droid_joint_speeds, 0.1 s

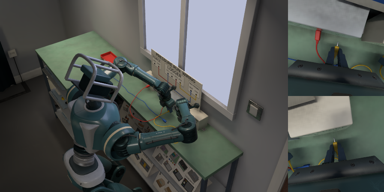R joints 101 32 -110 94 -95 67 -118, 540 -140 43, 26 0 -97, 2 -100 0, 12. L joints 101 15 -112 84 -91 67 -109, 541 33 43, 26 -1 -97, 0 -100 1, 12. Torso joints 321. Base. Camera -383 -1109 1371, 42 65 -64, 83 -56 -3

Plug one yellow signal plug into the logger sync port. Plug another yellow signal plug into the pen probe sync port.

[-0.01, 0.03, 0.00, -0.05, 0.02, -0.01, -0.08, 1.00, -0.01, 0.00, 0.00, -0.06, 0.01, 0.00, -0.06, 1.00, 0.000, 0.000, 0.000, 0.00]
